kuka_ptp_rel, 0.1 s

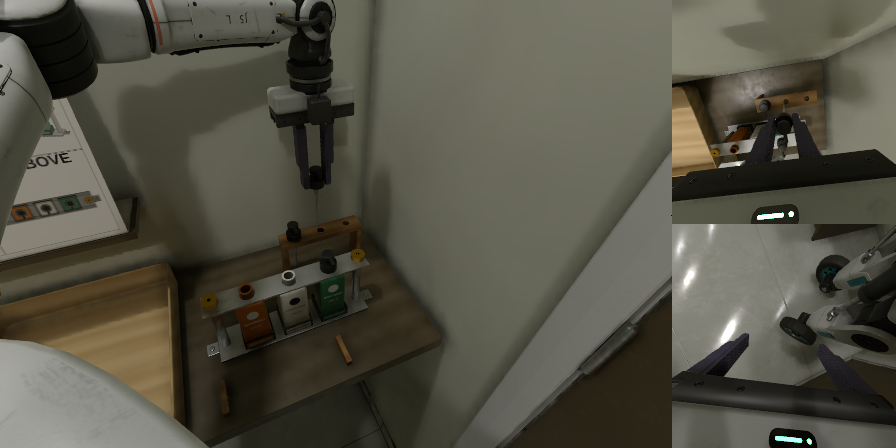R joints -48 5 27 59 -111 47 -16, -136 -317 484, 2 35 -94, 89 42 18, 128. L joints 118 43 -121 69 -67 86 75, 557 349 1050, 1 0 -100, 82 -58 1, 30. Torso joints 392. Base. Head 32 40. Camera 142 45 1370, 65 41 -64, 53 -85 0

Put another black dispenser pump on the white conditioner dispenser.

L: PTP_REL {A1 2.80, A2 2.68, A3 0.08, A4 5.82, A5 -0.38, A6 0.96, A7 3.57}
L: GRIP(0.1)
